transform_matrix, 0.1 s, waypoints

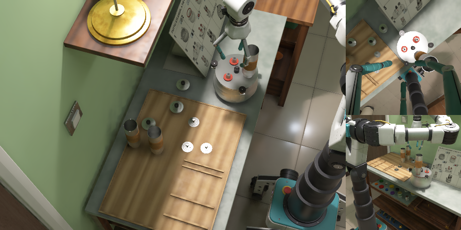R 428 -211 317, -2 -1 -100, -95 -30 2, 67, tips 0 -40 200, 35 20 199, -35 20 199. Base. Camera 292 788 1747, 17 -44 -88, -96 -29 -4
matrix: 0.299 -0.954 -0.016 0.428 -0.954 -0.299 -0.005 -0.211 0.000 0.017 -1.000 0.317; gripper: 0.067; thumb: 0.000 -0.040 0.200; index: 0.035 0.020 0.199; middle: -0.035 0.020 0.199
base: 0.000 0.000 0.000

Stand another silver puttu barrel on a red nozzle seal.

matrix: 0.260 -0.966 0.001 0.460 -0.966 -0.260 0.004 -0.165 -0.004 -0.002 -1.000 0.308; gripper: 0.068; middle: -0.035 0.020 0.200
